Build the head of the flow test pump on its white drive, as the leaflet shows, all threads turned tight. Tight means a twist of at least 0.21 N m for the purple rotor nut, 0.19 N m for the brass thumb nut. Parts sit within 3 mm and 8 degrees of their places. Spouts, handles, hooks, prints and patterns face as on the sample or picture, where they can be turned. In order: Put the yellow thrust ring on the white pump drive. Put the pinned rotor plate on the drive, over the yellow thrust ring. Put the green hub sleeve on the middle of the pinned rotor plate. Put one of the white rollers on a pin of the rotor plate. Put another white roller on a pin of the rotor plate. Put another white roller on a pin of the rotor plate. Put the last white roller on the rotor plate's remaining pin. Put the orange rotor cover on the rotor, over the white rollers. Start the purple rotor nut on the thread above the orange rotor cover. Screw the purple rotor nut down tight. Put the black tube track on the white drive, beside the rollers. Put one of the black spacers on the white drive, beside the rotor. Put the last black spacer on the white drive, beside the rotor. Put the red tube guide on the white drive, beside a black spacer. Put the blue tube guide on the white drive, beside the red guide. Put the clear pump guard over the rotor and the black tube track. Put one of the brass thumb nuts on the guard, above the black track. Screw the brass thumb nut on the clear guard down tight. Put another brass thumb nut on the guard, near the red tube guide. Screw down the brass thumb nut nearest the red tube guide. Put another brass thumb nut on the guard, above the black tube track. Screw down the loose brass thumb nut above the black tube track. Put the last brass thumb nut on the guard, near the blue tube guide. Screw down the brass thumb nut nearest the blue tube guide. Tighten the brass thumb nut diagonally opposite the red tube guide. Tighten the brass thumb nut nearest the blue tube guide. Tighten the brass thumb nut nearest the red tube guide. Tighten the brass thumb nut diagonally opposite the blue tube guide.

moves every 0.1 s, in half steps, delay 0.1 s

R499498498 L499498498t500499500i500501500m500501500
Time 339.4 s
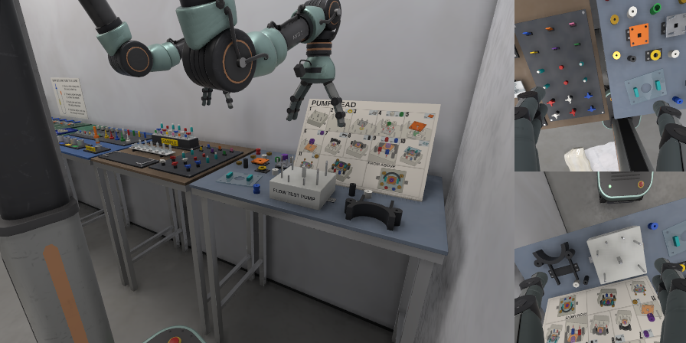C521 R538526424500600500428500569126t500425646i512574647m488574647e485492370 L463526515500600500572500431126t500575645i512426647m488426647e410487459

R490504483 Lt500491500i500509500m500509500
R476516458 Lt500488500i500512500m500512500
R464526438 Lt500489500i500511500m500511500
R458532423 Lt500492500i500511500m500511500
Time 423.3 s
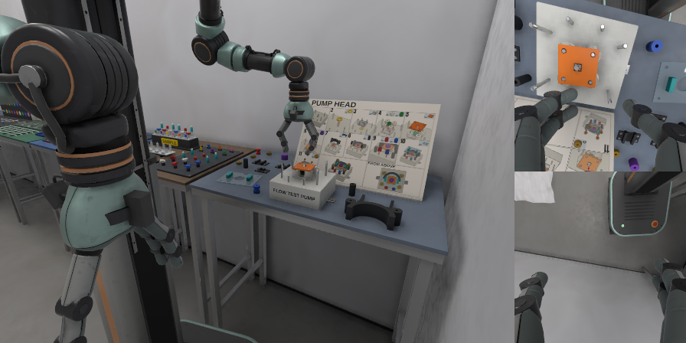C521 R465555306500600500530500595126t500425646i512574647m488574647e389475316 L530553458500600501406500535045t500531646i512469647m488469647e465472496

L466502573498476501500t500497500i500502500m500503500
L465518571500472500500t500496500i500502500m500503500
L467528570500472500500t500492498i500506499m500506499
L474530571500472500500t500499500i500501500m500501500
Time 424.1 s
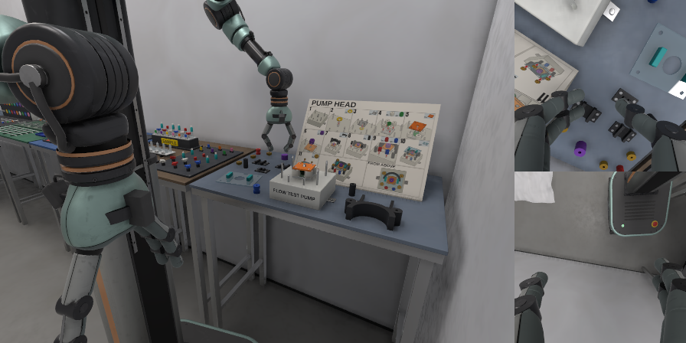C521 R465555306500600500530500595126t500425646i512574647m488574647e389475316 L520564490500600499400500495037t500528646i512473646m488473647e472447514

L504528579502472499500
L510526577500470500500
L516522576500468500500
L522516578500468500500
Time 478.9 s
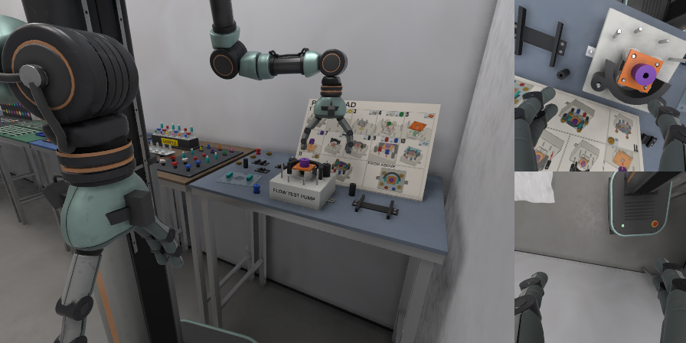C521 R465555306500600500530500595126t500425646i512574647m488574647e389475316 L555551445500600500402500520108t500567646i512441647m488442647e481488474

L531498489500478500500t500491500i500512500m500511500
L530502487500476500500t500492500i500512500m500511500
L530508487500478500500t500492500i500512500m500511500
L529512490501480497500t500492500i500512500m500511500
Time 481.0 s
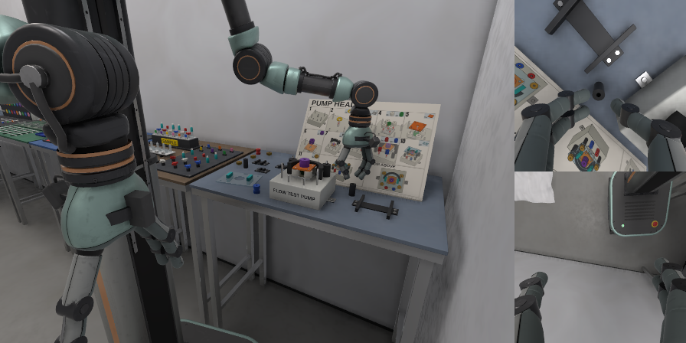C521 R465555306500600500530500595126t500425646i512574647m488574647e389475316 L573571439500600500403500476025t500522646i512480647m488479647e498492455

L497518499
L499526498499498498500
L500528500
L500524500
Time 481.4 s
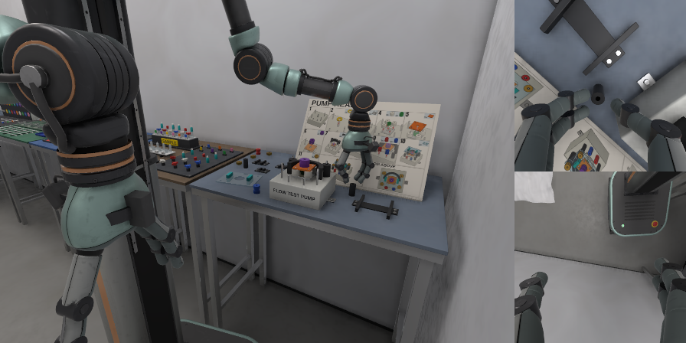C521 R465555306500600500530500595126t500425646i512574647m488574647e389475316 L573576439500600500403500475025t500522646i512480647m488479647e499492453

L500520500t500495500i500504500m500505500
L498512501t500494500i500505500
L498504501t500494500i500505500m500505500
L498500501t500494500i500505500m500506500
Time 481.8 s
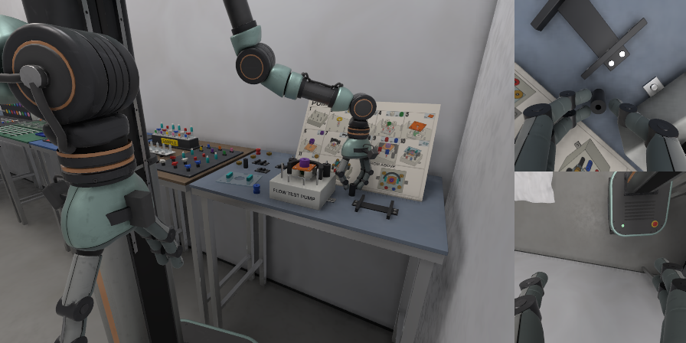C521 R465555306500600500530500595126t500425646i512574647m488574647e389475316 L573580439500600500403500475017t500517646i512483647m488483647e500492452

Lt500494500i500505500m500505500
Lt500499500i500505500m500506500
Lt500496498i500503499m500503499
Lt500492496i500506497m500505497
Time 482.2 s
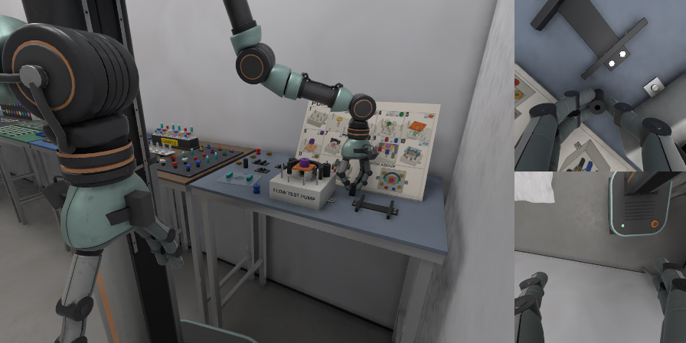C521 R465555306500600500530500595126t500425646i512574647m488574647e389475316 L573580439500600500403500475011t500514647i512486647m488487647e500492452

Lt500487494i500507496m500506496
L498496501t500489495
L496482500t500489496i500508497m500507498
L489464497t500490496i500509497
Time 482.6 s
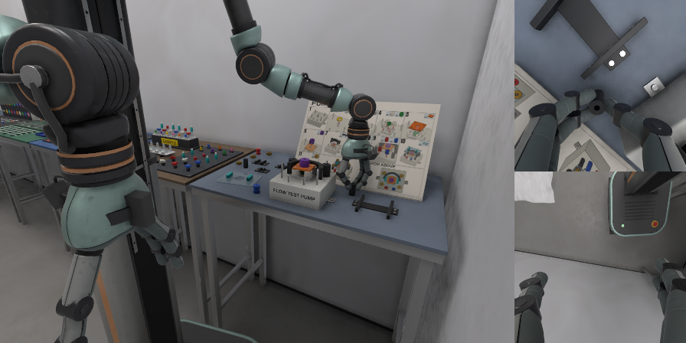C521 R465555306500600500530500595126t500425646i512574647m488574647e389475316 L573579439500600500403500475008t500512645i512486646m488487646e500492452

L467450487
L446442478
L432438474
L428436472
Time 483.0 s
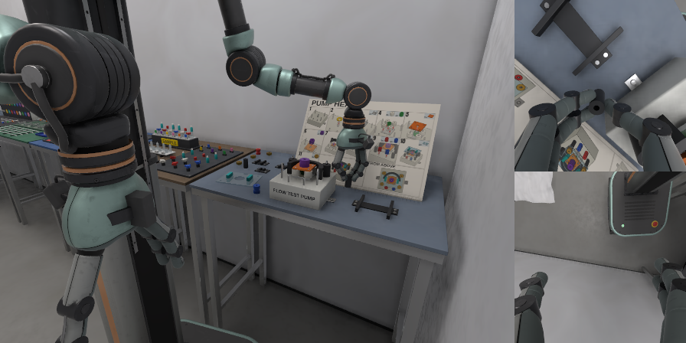C521 R465555306500600500530500595126t500425646i512574647m488574647e389475316 L565568435501600500403501475008t500512645i512486646m488487647e487494456

L427434470
L429436469
L433438472
L439448475
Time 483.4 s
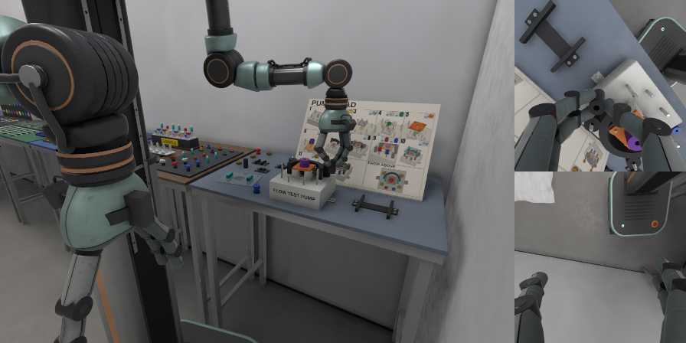C521 R465555306500600500530500595126t500425646i512574647m488574647e389475316 L550554429501600500403501475008t500512645i512486646m488487647e473495454

L459478485
L479506491
L494514497
hold
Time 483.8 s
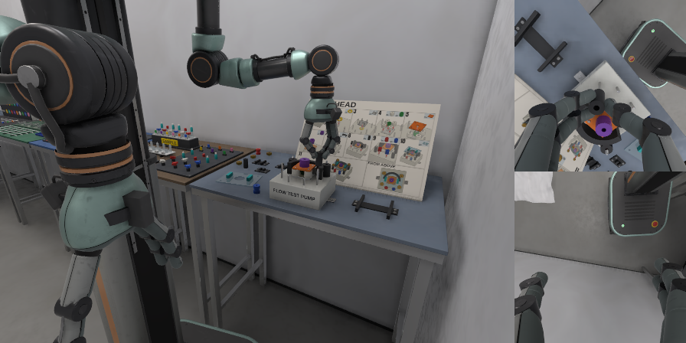C521 R465555306500600500530500595126t500425646i512574647m488574647e389475316 L542551426501600500403501475008t500512645i512486646m488487647e467494452

hold
hold
L497498499502500496500m500508497
L496498500504500491500
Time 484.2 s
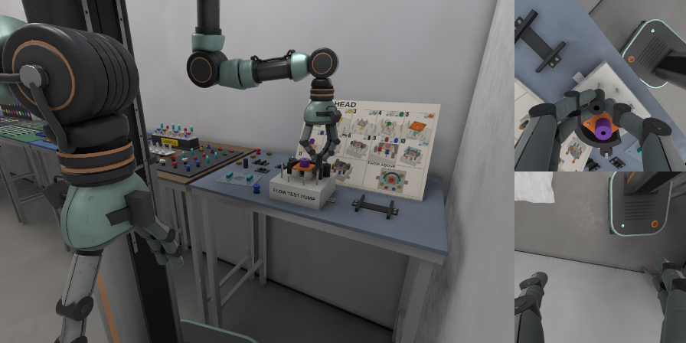C521 R465555306500600500530500595126t500425646i512574647m488574647e389475316 L543552426501600500403501475008t500512645i512486646m488487647e466494451

hold
L498500501
hold
hold
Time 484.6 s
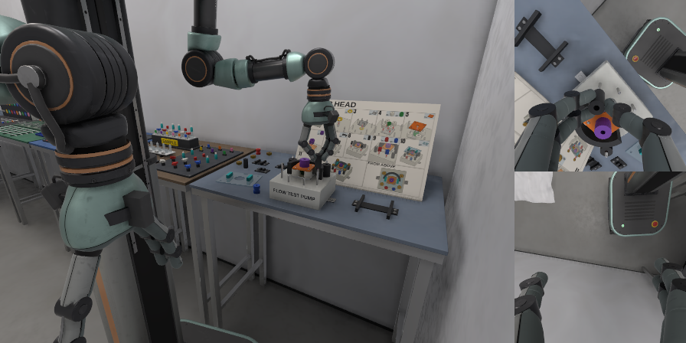C521 R465555306500600500530500595126t500425646i512574647m488574647e389475316 L542552425504600502403505475008t500512645i512486646m488487647e464494450

hold
hold
L500500500
L500502500
L500506500
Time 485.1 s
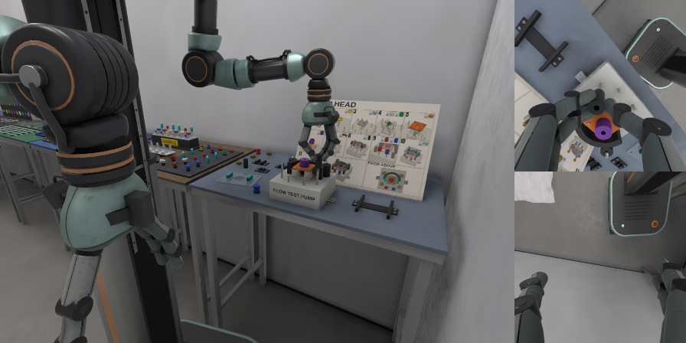C521 R465555306500600500530500595126t500425646i512574647m488574647e389475316 L542552425504600502403505475008t500512645i512486646m488487647e465494450

L500506500
L501506502
L499506503
L498502501
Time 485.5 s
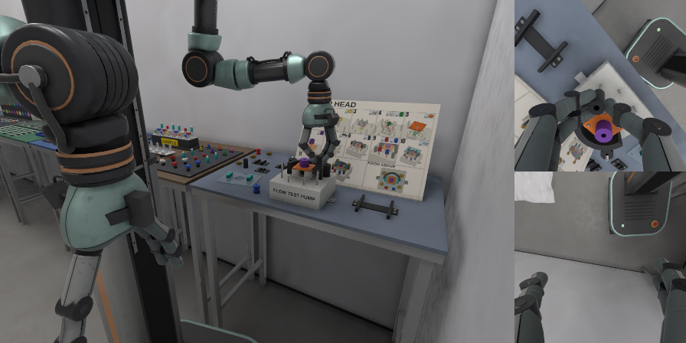C521 R465555306500600500530500595126t500425646i512574647m488574647e389475316 L542553426504600502403505475008t500512645i512486646m488487647e465494450

hold
hold
hold
L500510500
L498520501
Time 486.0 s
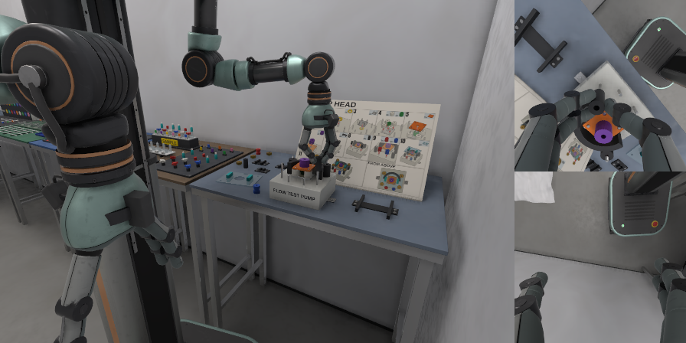C521 R465555306500600500530500595126t500425646i512574647m488574647e389475316 L542554425504600502403505475008t500512645i512486646m488487647e465494450

L498526501
L498526501
L500526500
L500526500
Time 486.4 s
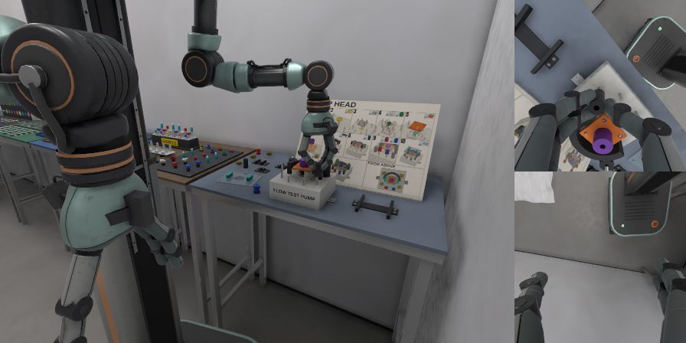C521 R465555306500600500530500595126t500425646i512574647m488574647e389475316 L542560426504600502403505475008t500512645i512486646m488487647e465494449

L500524500
L498520501t500493497i500507497m500507497
L500512500t500498499i500502499m500502499
L500506500t500501500i500499500m500499500
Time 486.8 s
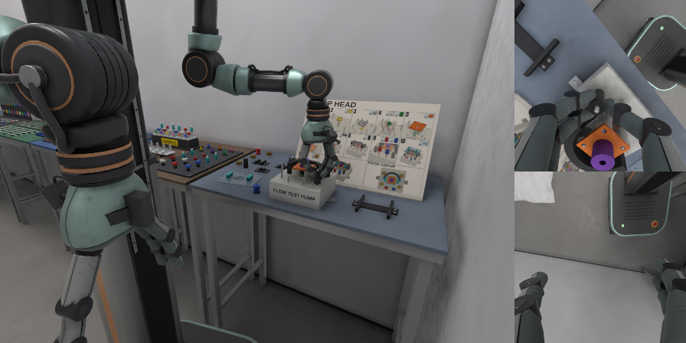C521 R465555306500600500530500595126t500425646i512574647m488574647e389475316 L542565425504600502403504475008t500512645i512487646m488488646e465495448

Lt500502500i500498500m500498500
Lt500503500i500497500m500497500
Lt500504500i500496500m500496500
Lt500505500m500495500
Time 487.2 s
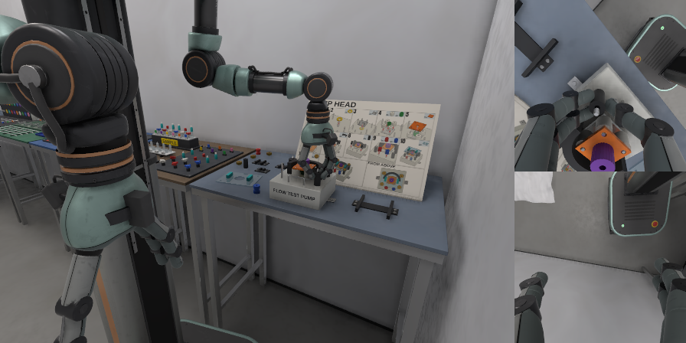C521 R465555306500600500530500595126t500425646i512574647m488574647e389475316 L542565425504600502403505475014t500515645i512484646m488485647e465495448

L499498503i500498500m500497500
L498484504
L497466506t500502500i500499500m500499500
L487450526t500502500i500498500m500498500
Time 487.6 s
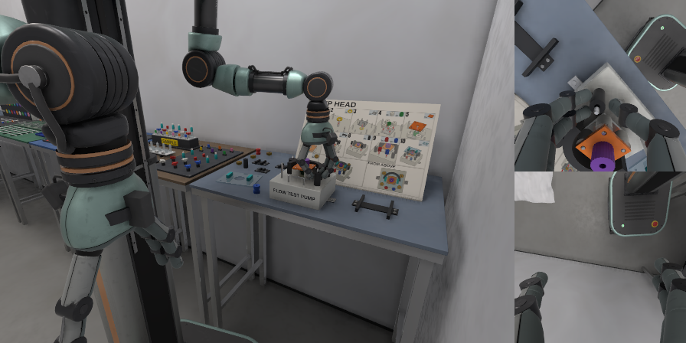C521 R465555306500600500530500595126t500425646i512574647m488574647e389475316 L542563426504600502403505475021t500519645i512481646m488481647e464494450

L475440553499500503500t500502500
L464450578
L458470591498500504500
L454486600
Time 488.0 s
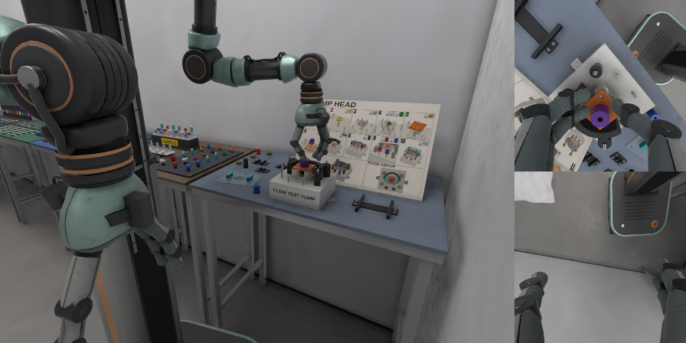C521 R465555305500600500530500595126t500425646i512574647m488574647e389475316 L536552438503600501403504475025t500522645i512480647m488480647e461487473

L454498600499500505500
L456516592
L458532584499500503500
L466538568
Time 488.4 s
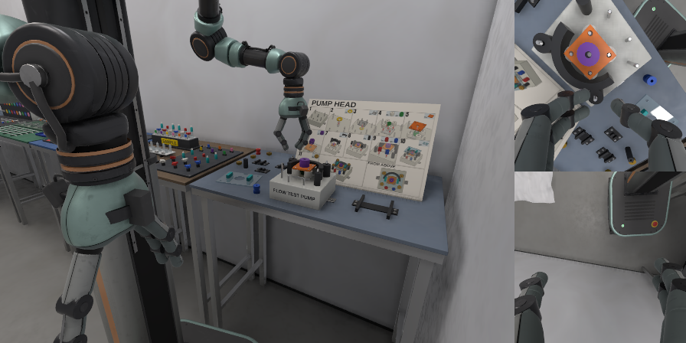C521 R465555306500600500530500595126t500425646i512574647m488574647e389475316 L526554459500600500403500475025t500522645i512480647m488480647e463467500

L479536547
L489524525
L495508507
L498500501
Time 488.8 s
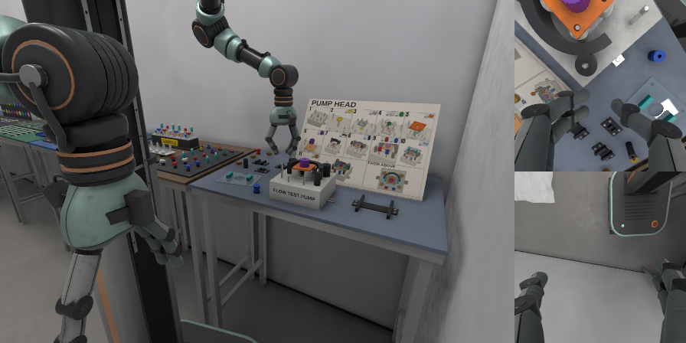C521 R465555306500600500530500595126t500425646i512574647m488574647e389475316 L522560468500600500403500475025t500522645i512480647m488480647e463463503

hold
hold
hold
B498501502
B488503509
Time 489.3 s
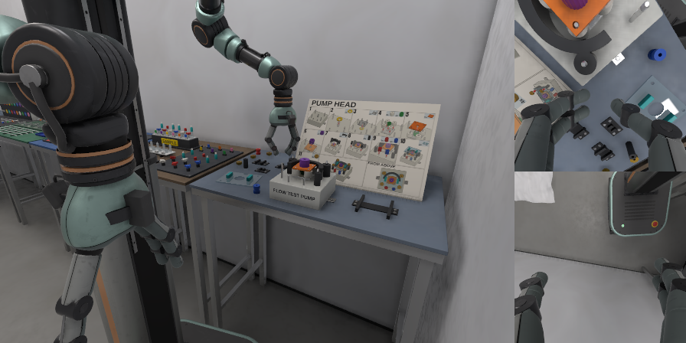C521 R465555306500600500530500596126t500425646i512574647m488574647e389475316 L521560468500600500403500475025t500522645i512480647m488480647e462463503

B475506518
B466508524
B469507522
B482504512
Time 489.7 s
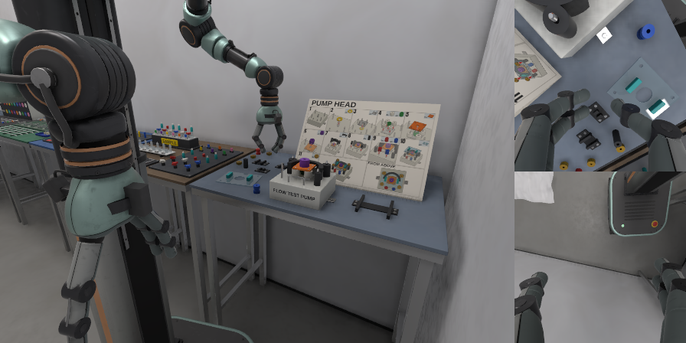C521 R458555314500600500524500597126t500425646i512574647m488574647e383475319 L505560479500600500405500469025t500522645i512480647m488479647e444462511

hold
hold
hold
hold
